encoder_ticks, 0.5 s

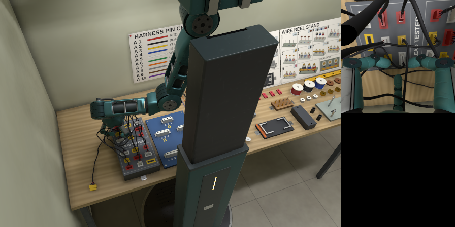R joints -76 9 80 -38 -107 -77, 213 274 863, -5 -10 -99, -82 58 -2, 37, tips 0 -26 137, 23 13 137, -23 13 137. Torso joints 828. Base. Camera -630 386 1924, 61 -26 -75, -38 -93 2
1187,2148,2960,1619,827,1173,37,0,-26,137,23,13,137,-23,13,137,828,0,0,2048

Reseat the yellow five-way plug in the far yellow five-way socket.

1198,2141,2975,1619,845,1149,37,0,-27,137,23,14,137,-23,14,136,828,0,0,2048
